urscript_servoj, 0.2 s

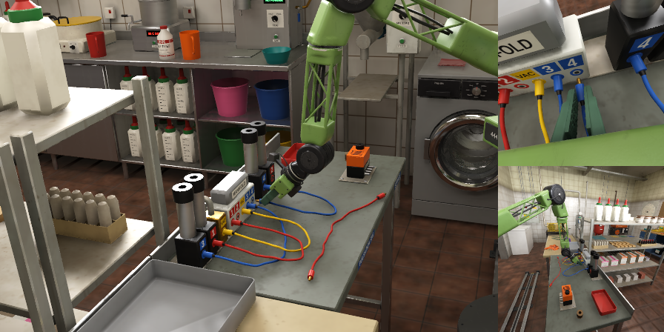R joints 3 57 117 36 -40 -5, 898 -136 43, 58 -41 -71, -58 -82 0, 12. Torso joints 768. Base. Camera 1205 1421 845, -16 -91 -39, -98 20 -7
servoj([0.0539, 0.9924, 2.0387, 0.6294, -0.6898, -0.0948])
rq_move(225)
set_torso([0.768])
set_base([0.000, 0.000, 0.0000])

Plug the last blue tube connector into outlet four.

servoj([0.0593, 0.9943, 2.0224, 0.6333, -0.6775, -0.1076])
rq_move(254)
set_base([0.000, 0.000, -0.0003])
